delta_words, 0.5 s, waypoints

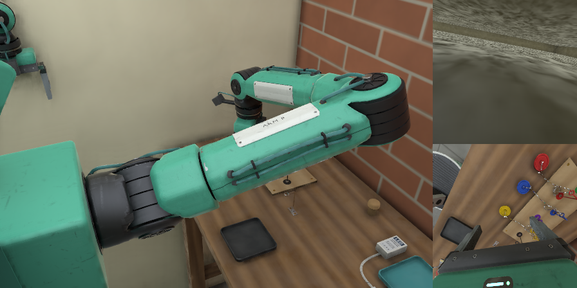R 70 593 845, 0 100 -1, 34 1 94, 110. L -507 416 860, 0 100 0, 93 0 38, 110. Camera 709, -2 55 83, 100 3 0

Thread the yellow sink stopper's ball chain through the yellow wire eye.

R up 72 tipaway 0 L right 0
